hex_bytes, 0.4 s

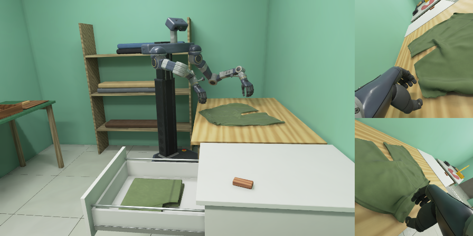R 179 456 1851, 3 100 -6, 52 -7 -85, 41, tips 15 19 124, 21 75 125, 4 75 126, -12 76 122, -28 77 110. L 572 450 2006, 2 100 -6, -29 6 96, 42, tips 15 -18 125, 21 -75 126, 4 -75 126, -13 -76 122, -27 -78 109. Base. Camera 747, -1 30 95, 100 4 0

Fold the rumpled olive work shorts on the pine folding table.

81F80199D7FA80686591380080080080080080080080080080080080080080080081E79F9B880981784A91B800800800800800800800800800800800800800800800800800800
